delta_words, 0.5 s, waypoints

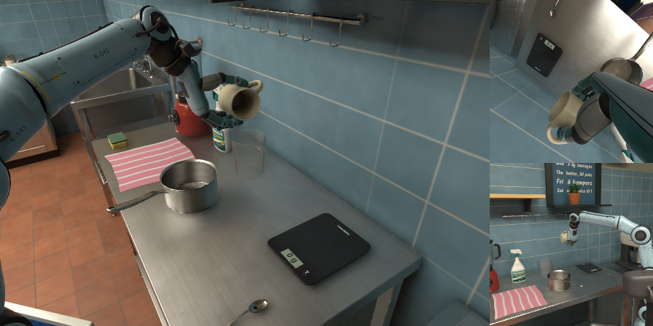R -26 277 762, 84 29 45, -20 95 -23, 71, tips 18 13 148, 25 101 149, 5 101 149, -15 100 145, -33 98 130. Camera 623, -2 51 86, 100 4 0

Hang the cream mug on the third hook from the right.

R right 62 up 76 away 126 tipaway 6 ccw 15 tipright 35 close 15t501530496i500483499m500490499r500496500
